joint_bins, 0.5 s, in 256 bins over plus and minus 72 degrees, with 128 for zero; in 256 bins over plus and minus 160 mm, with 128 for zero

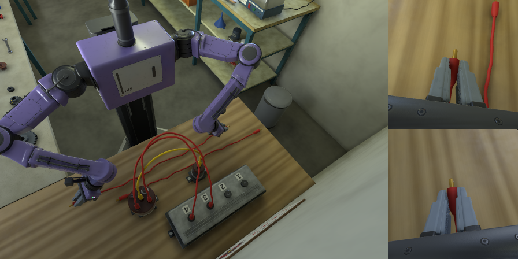R joints 63 73 89 123 -12 141 89, 376 -426 62, -2 -71 -71, -100 2 0, 14. L joints 103 40 47 120 30 123 127, 387 303 63, 0 70 -71, 100 -1 -1, 14. Torso joints 756. Base. Camera 775 -194 988, -42 33 -85, 53 85 7

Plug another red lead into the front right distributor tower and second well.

130 138 139 136 147 120 130 0 138 141 134 134 134 126 122 0 128 128 128 128
